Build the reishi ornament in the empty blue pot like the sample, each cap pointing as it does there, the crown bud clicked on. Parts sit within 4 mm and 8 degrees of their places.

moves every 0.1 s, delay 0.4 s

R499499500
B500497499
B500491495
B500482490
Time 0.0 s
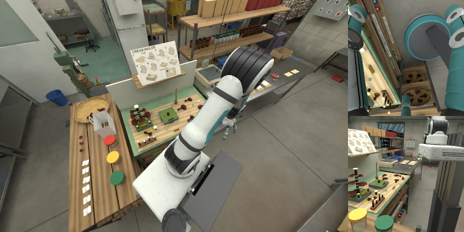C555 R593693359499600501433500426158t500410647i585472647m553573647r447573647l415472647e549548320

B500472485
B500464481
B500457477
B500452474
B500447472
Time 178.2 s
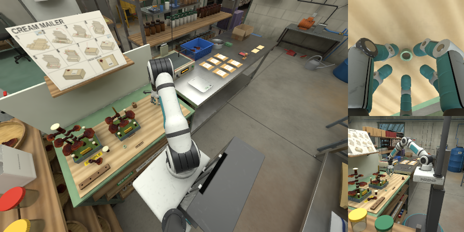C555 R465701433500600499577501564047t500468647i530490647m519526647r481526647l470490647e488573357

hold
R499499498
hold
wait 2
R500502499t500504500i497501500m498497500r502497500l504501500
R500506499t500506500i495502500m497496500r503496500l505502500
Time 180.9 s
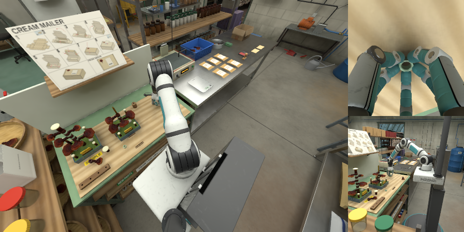C555 R465705432500600500577500564019t500483646i517494646m511515646r490515646l483494646e488575358

R482463460499491500500
R481464459499491500500
R479465460499491500500
R477465462499491500500
R475465464499491500500
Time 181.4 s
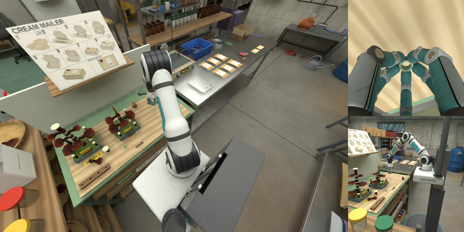C555 R457686416500600501567499574019t500483646i517494646m511515646r490515646l483494646e486557344

R473465465499491500500
R471465467500491500500
R469464470500491500500
R466464472499491500500
R464465475499491500500
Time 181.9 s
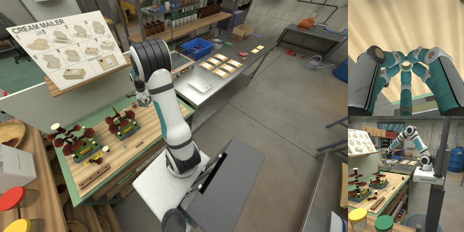C555 R443668396500600500554500584019t500483646i517494646m511515646r490515646l483494646e485544326

R463466477499491500500
R462466479499491501500t500504498m496494496r503493496l506503497
R460467480499491501500
R461469480500491500500
R465476482500493500500
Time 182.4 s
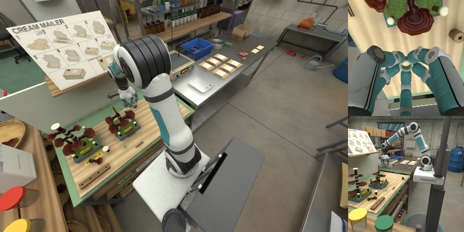C555 R424649381501600500539499592019t500483646i517494646m511515646r490515646l483494646e484539314

R472485485499495501500
R483499491
R493510496500499500500
R499515499
R501515500
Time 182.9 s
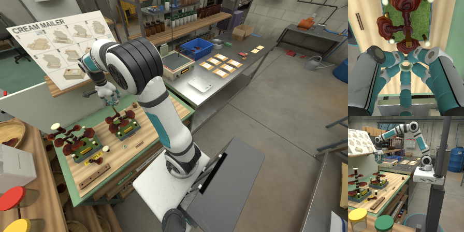C555 R405635372500600500525500597019t500482646i517494646m510514645r489514646l483494646e479540311

R502515500
R502516500i492503495m497495497r504495497
R502519500
R502523501500500501500
R502527500
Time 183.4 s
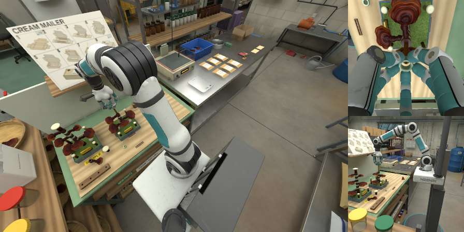C555 R402643371501600500525500597019t500482646i517494646m510514645r489514646l483494646e476541312

R502527500
R501522500
R501516500t500503499i494502497m497496498r503495498l505502498
R501509500t500501499i498501499m499499499r501498499l502501499
R502504500t500499500i501500500m501500500r500501500l499500500
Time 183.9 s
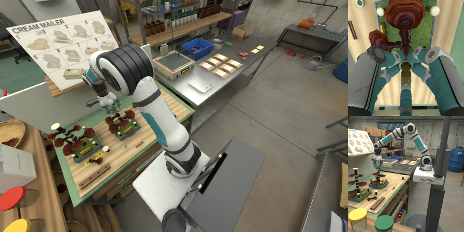C555 R402656371500600500525500597020t500483646i516494645m511515645r489515646l483494646e473544315

Rm501500500
Rt500499500i501500500m501501500r500501500
Rt500499500r499501500l499500500
Rt500497500i503499500m502503500r498502500l497499500
Rt500493500i507498500m504506500r496505500l493498500
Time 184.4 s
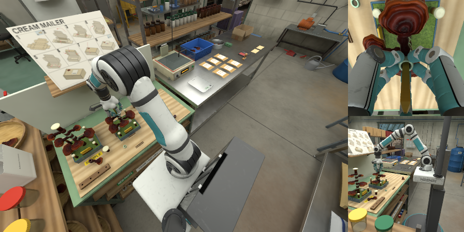C555 R402661371500600500525500597022t500481646i518494646m511515646r489516646l482494646e471546316

Rt500489500i510497500m506509500r494508500l490497500
Rt500489501i510497501m506508501r494509501l490497501
R501499500m504506501
Rr497504500
Ri502499500l498499500
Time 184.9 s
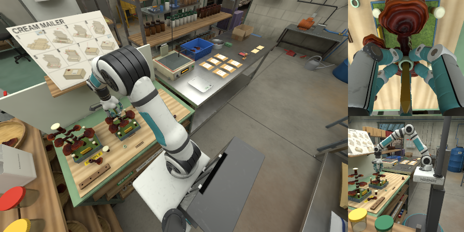C555 R402661371500600500525500597034t500474646i524492646m515521646r485520646l476492646e471546316

R502499500m501501500
R503499501i501500500
hold
hold
hold
R501492500
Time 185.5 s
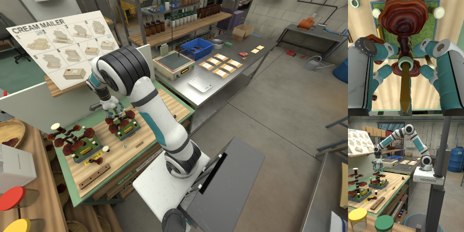C555 R402661371500600500525500597050t500467647i531490646m519526647r481527646l469490647e471546316

R501484499500499500500t500498500i502499500m501501500r499501500l498500500
R502470499500495500500t500496500i504499500m502503500r498503500l496499500
R502459497500490500500
R501454489500484500500i503499500
R499458480499478500500r499501500
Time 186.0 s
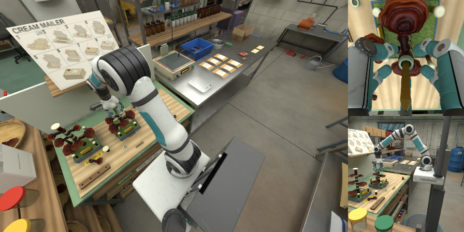C555 R403659371500600500524500597050t500467647i531490647m519527647r481527646l469490647e472545315

R495475467499475499500
R491493457500474499500
R487510452500473500500
R486520452499471500500
R486527454499471499500
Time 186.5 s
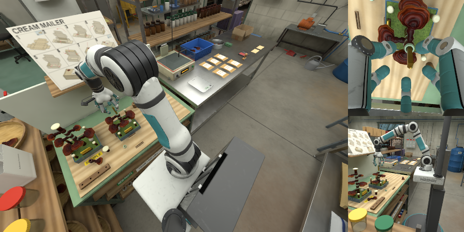C555 R402639365500600500497500600057t500463647i535489647m521530647r479530647l465489647e479539307

R486531456499471499500
R486534458499471500500
R486536460499471500500
R485537462500471500500
R485539464500471500500
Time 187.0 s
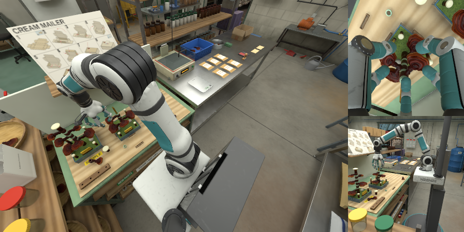C555 R394648340502600500447501585057t500463647i535489647m521530647r478530647l465489647e474539301

R485541467499471500500
R484543469499472500500
R483545472500472501500
R483546475500472501500
R485544480500474500500
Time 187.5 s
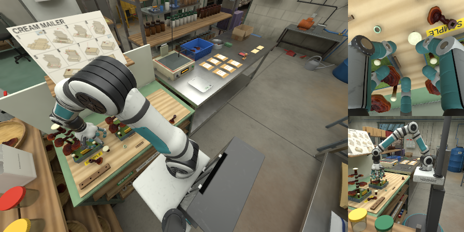C555 R385669319503600501410503544057t500463647i535489647m521530647r478530647l465489647e461546298

R487540484500478500500
R491529489499486501500
R496517494
R499507498500499501500
hold
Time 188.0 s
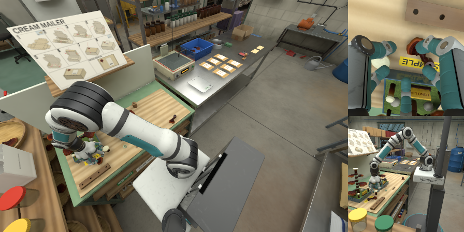C555 R376693306504600502400504495057t500463647i535489647m521530647r478530647l465489647e445560294

hold
hold
hold
R501502501t500501500l501500500
R501505501i499500500m500499500r501499500
